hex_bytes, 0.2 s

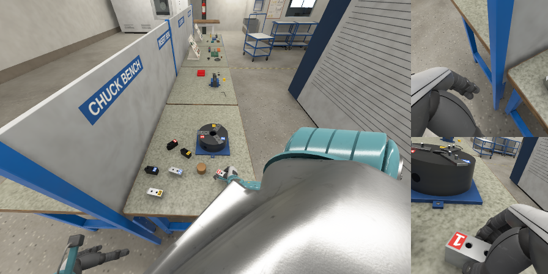R 101 717 376, -38 89 26, 57 0 82, 27, tips 15 27 124, 21 69 125, 4 70 125. L -276 515 30, 41 84 36, 91 -42 -6, 96, tips 15 12 123, 21 -106 124, 4 -106 125. Base. Head -45 47. Camera 743, 0 73 69, 100 0 0

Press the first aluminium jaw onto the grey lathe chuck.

81F8057D0800800800DEB800800800800800800800800800800800800800800800000800800800800800800800800800800800800800800
